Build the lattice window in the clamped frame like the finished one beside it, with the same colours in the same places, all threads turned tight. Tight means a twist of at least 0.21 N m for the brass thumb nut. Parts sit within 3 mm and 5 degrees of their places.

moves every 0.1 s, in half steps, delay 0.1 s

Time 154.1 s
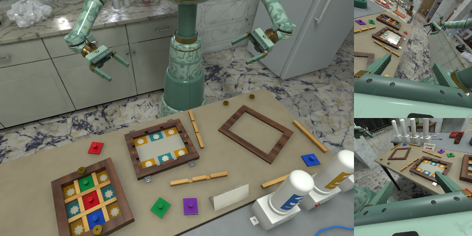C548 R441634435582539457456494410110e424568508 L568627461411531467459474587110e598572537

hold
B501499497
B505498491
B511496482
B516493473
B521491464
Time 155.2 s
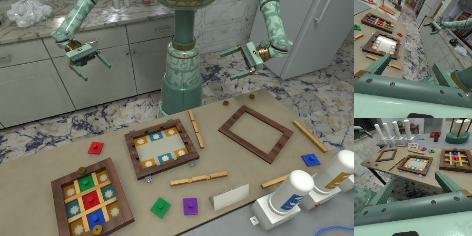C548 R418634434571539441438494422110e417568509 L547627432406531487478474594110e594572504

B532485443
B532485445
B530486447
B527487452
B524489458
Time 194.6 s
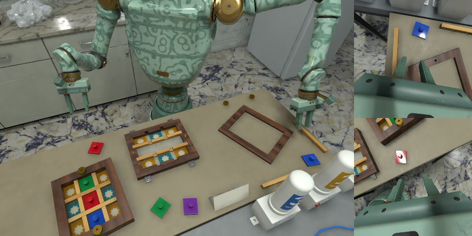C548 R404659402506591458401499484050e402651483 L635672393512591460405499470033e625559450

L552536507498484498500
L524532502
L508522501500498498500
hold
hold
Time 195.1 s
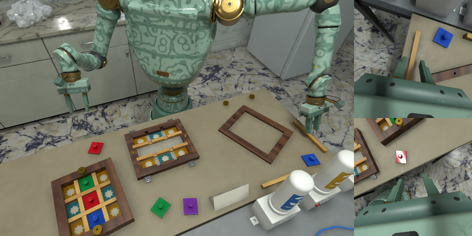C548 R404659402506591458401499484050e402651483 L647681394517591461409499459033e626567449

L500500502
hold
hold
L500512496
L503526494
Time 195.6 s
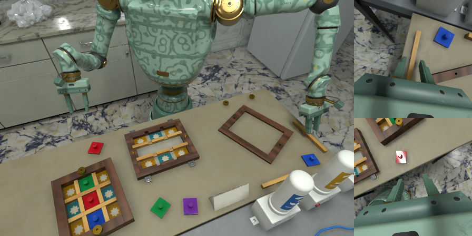C548 R404659402506591458401499484050e402651483 L647681395517591461409500459033e626567449

L503532494
L500528498500498500500
L500520500
L500512500
hold
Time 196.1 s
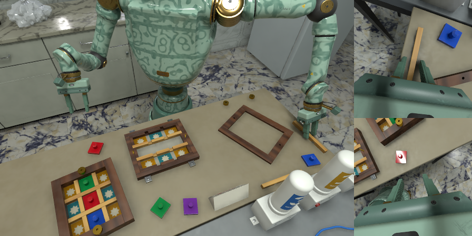C548 R404659402506591458401499484050e402651483 L647688393517591461409500459033e627574447

hold
L500500502
L500500502500500500466
hold
hold
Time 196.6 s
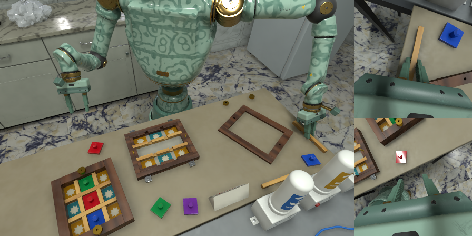C548 R404659402506591458401499484050e402651483 L647689394518591461409500459013e627575447

hold
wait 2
L500486500
L498470500
L492448501
L478434498
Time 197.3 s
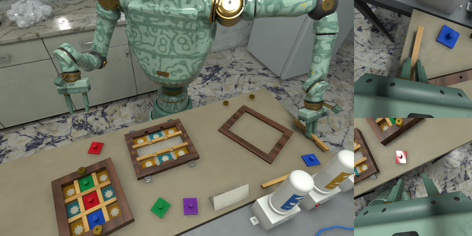C548 R404659402506591458401499484050e402651483 L647685394518591461409500459012e627572448

L446434493500502500500e494448521
L415448487
L399468486
L393486487
L391494485
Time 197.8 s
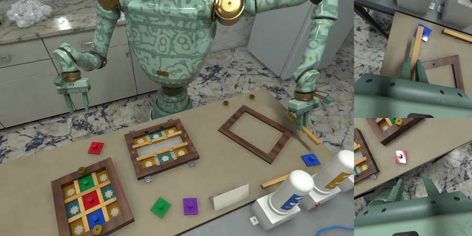C548 R404659402506591458401499484050e402651483 L628671391518591461409501459012e626561453

L389498485
L389500485
L387500485500502500500
L389500485
L391500485
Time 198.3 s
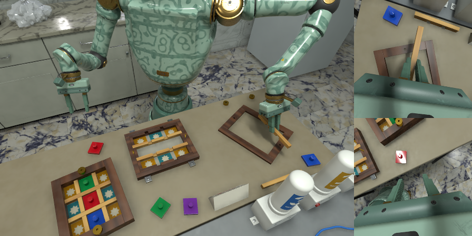C548 R404659402506591458401499484050e402651483 L598671386517591461408500460012e626570446

L391500485
L391500487
L389498487
L389498487500502500500
L389500489e444570418
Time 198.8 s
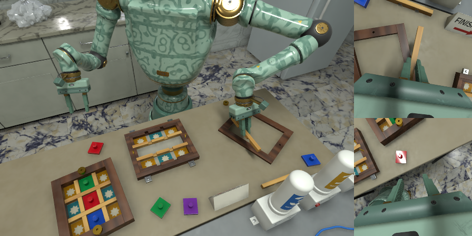C548 R404659402506591458401499484050e402651483 L567671382517591461408500460012e621588428

L391500489
L391498489
L388500493
L388498493500502502500
L390498493
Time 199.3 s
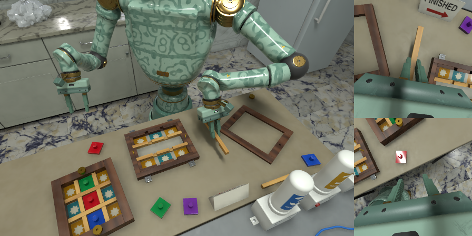C548 R404659402506591458401499485050e402651483 L537671379517591461408500461012e602607407

L390498493
L388500493
L388500493
L390500495
L388500495
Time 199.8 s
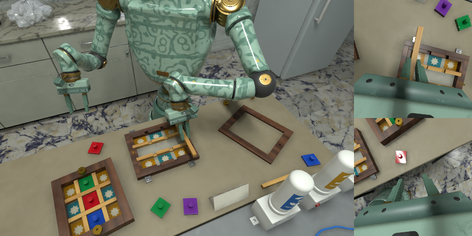C548 R404659401506591458401499485050e402651483 L507671377516591461408500461012e573616393

L390504493
L400514494500502502500
L414524495
L440534496
L464540498
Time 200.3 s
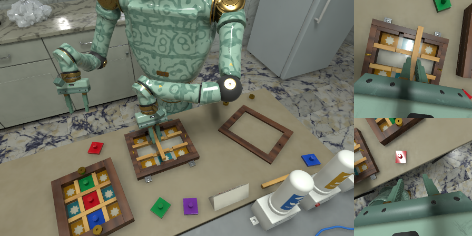C548 R404659402506591458401499484050e402651483 L480675375516591461408500462012e545619391

L484536498
L498524500
L502512500
hold
hold
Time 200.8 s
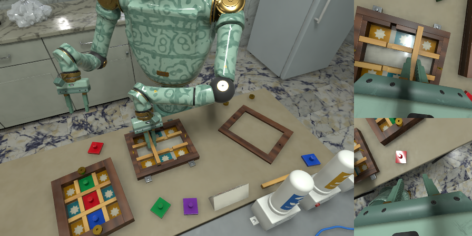C548 R404659402506591458401499484050e402651483 L477682375516591461407500462012e540623394

hold
L502502500
L502504502500502498500
L502504502
L500504502
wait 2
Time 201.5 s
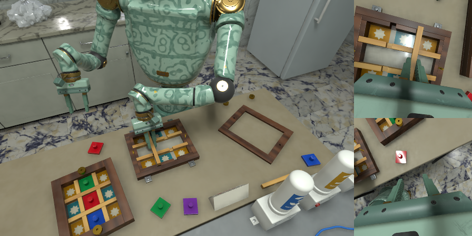C548 R404659402506591458401499484050e402651483 L477683375516591461407500463012e540623394

hold
L502500500
L502502500502500500500
L500506500
L500508500
L500510500
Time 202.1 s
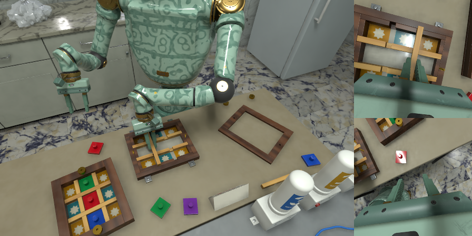C548 R404659402506591458401499484050e402651483 L477684375516591462407501463012e540623394

L500510500
L500512500
L500510500
L500508500
L500506500
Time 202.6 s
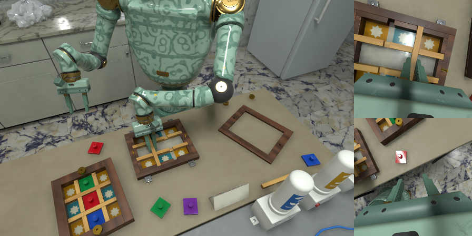C548 R404659402506591458401499484050e402651483 L477687375516591462407501463012e540624395

hold
L502502502
hold
hold
L500502502502500500513
hold
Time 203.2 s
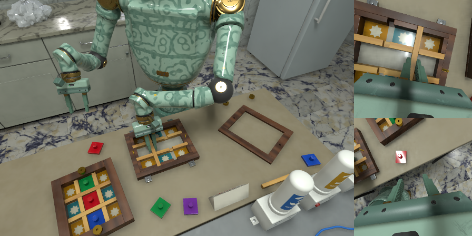C548 R404659402506591458401499484050e402651483 L477687375516591461407500463012e540625396

hold
hold
L500494500
L502482500
L506462499500498502496
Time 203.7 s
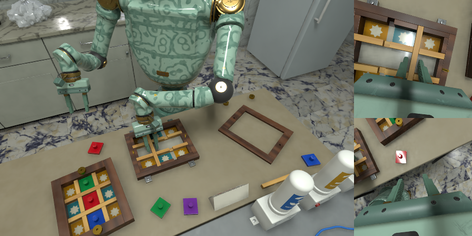C548 R404659402506591458401499484050e402651483 L477687375516591462407501463025e540625396

L517442496500494502500
L539436490498486500500
L570444481498474502500
L595460475498466502500
L607478473496462502500
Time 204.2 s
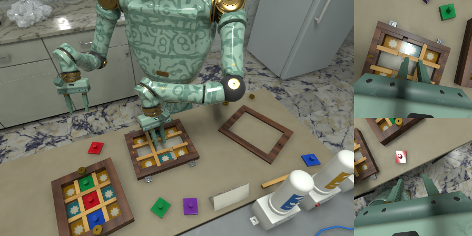C548 R404659402506591458401499484050e402651483 L488673372519591463413498450021e548619391

L609490473496462502500
L607496473496462502500
L609498473496460502500
L607500473496462500500
L609500473496462500500
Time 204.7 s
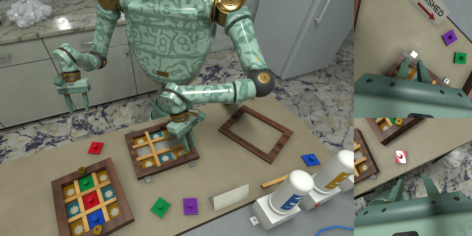C548 R404659402506591458401499484050e402651483 L517671365530590468436494423021e570613391

L607498475496462500500
L607498475496462500500
L605500474496462500500
L605500474496462500500
L605498474494462499500
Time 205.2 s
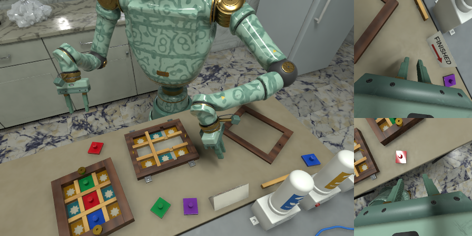C548 R404659402506591458401499484050e402651483 L546671357540589477467491406021e589607397

L607498475494462499500
L607498473496462498500
L605498474496464498500
L605500474494462497500
L605502474494462497500
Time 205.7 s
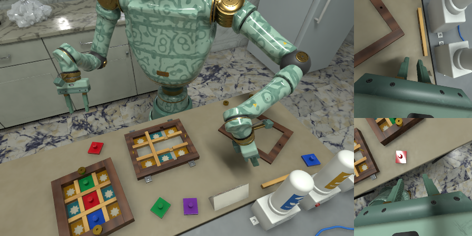C548 R404659401506591458401499484050e402651483 L575671350547588489502487401021e600603403

L603508476496464498500
L593516479496468498500
L576528484496472498500
L552532487498482498500
L527532493498490498500
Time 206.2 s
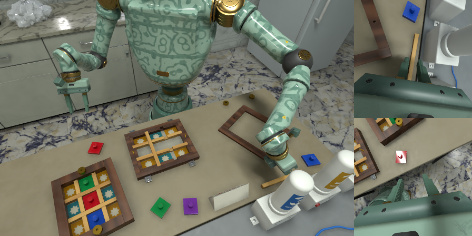C548 R404659402506591458401499484050e402651483 L600675345550586502532483407021e602602406

L508524497
hold
hold
L498500502
hold
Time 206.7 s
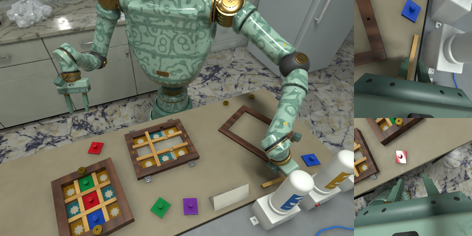C548 R404659402506591458401499484050e402651483 L602679344551586502534482408021e601605405

hold
L498512498
L498526496
L498532498
L500530498
L498522500
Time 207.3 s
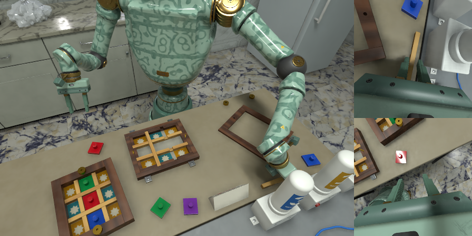C548 R404659401506591458401499484050e402651483 L602684344551586502534483408021e598607404

L500512500
hold
hold
L500500502500500500478
hold
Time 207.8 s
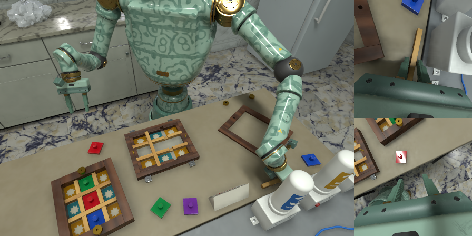C548 R404659402506591458401499484050e402651483 L602688343551586502534482408021e597609404

hold
L500498500
hold
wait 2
L500488500
L498472502
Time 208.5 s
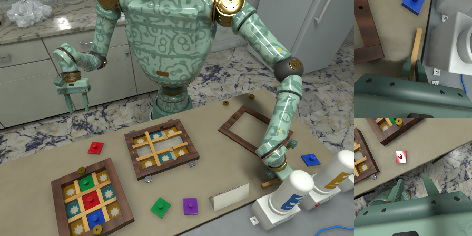C548 R404659402506591458401499484050e402651483 L602688344551586502534482408013e597609404

L494452503500502500500
L485436507502508500500
L458436516502518500500
L431448525504528500500
L419466530506534501500
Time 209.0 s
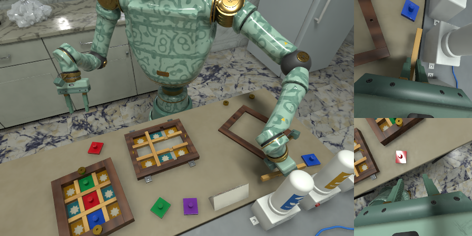C548 R404659401506591458401499484050e402651483 L597675345551586499527483405013e602603406

L414482532506536499500
L410494533504536498500
L408500533504536500500
L410502533506536501500
L410502533506536501500
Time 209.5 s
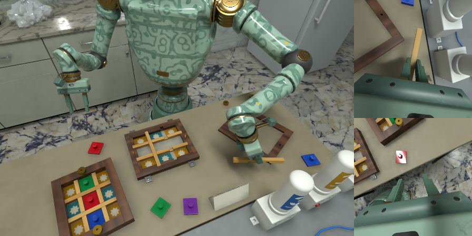C548 R404659402506591458401499484050e402651483 L574670353548586486495486401013e602603405

L410500531504536498500
L410500533504538498500
L410500533504538498500
L410500533504536498500
L410498531504536498500
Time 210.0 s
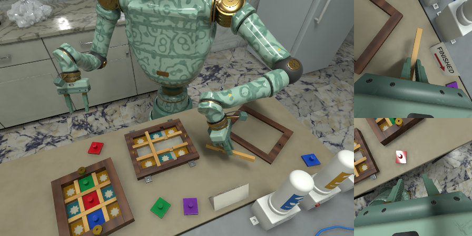C548 R404659402506591458401499484050e402651483 L550670362542587473461491409013e593608400

L408498533504536498500
L410500531504536498500
L410500533504536498500
L410500533502536498500
L410500533502538496500
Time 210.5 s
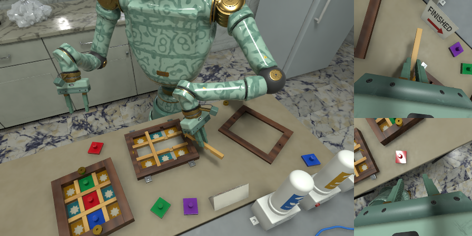C548 R404659402506591458401499484050e402651483 L525670370533587464432495427013e579613394

L410502533502536496500
L412506533502536498500
L419516530502534498500
L429526527502528498500
L450534519500520498500
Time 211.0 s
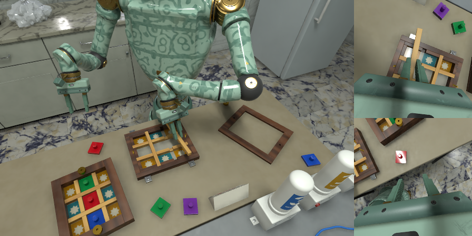C548 R404659402506591458401499484050e402651483 L501672378522587456412499453013e561618392

L471538511500512500500
L487532507
L498522504
L500510500
L500502500500502500500
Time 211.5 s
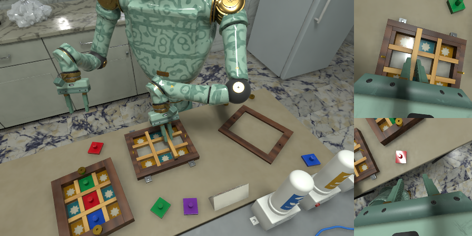C548 R404659402506591458401499484050e402651483 L493680381518587455407500463013e554624395

hold
hold
hold
hold
L502502500500498500500
hold
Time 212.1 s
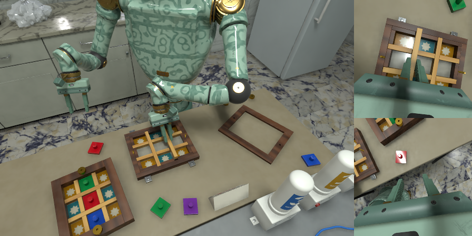C548 R404659402506591458401499484050e402651483 L493681381518587454407500463012e555624395

L500502502
L500502502502500500500
L500502500
hold
hold
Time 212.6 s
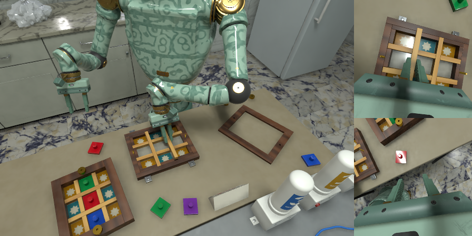C548 R404659402506591458401499484050e402651483 L493682381518588455407500463012e555624395

hold
L500500502
L500504500
L500506500
L500508500498500500500
L500510502
L500510502
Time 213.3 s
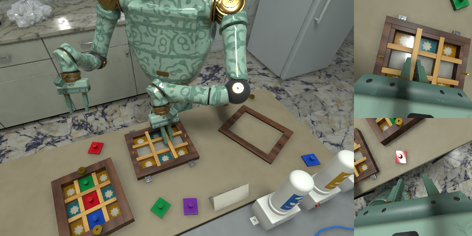C548 R404659402506591458401499484050e402651483 L493683381518587455407500463012e554625395

L500510500
L500510500
L500508502
L500506502
L500504502
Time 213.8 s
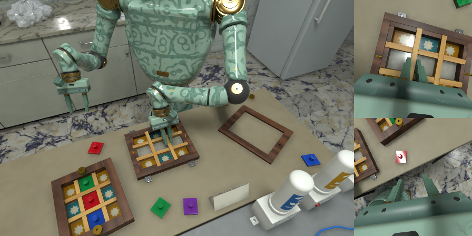C548 R404659402506591458401499484050e402651483 L493686381518587455407500463012e554626396

hold
hold
L500500500500500500500
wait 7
L500500500500500500513
hold
hold
hold
hold
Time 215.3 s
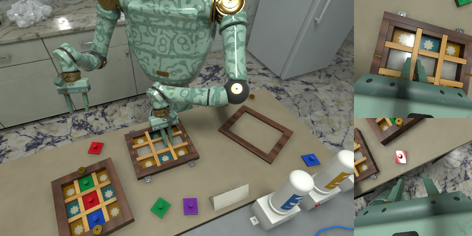C548 R404659402506591458401499484050e402651483 L493686381518587455407500463012e554626396

hold
hold
L502490502
L502480502500500500512
L508462501
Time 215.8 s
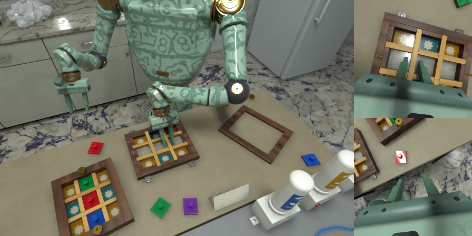C548 R404659402506591458401499484050e402651483 L493685381518587455407500463037e554626396

L520442498
L547438493498502500500
L579450490498504500500
L602466488498504498500
L612482487498504498500
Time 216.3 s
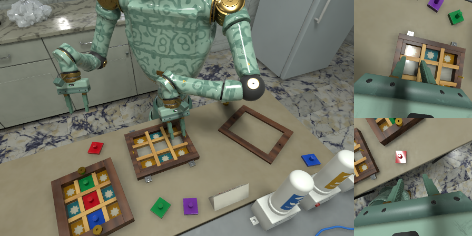C548 R404659401506591458401499484050e402651483 L506672380517587454406499465037e565619393

L614492485498504498500
L614498485500504498500
L612500485498504500500
L612500485498504500500
L610500487498504498500
